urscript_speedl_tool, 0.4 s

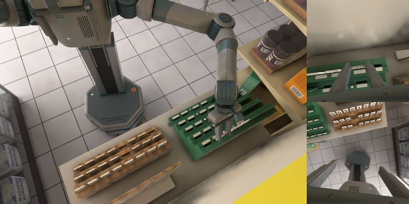R -253 507 477, 0 100 0, -99 0 -14, 128. L 326 855 243, 21 90 -38, -88 0 -48, 43. Base. Camera 1150, 1 90 43, 100 -1 0

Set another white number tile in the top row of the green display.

speedl(in_tool([-0.001, 0.000, 0.000, 0.00, 0.00, 0.00]), a=5) # right
rq_move(0) # right
speedl(in_tool([-0.001, -0.001, 0.005, 0.00, 0.00, 0.00]), a=5) # left
rq_move(190) # left
set_base([0.000, 0.000, 0.000])
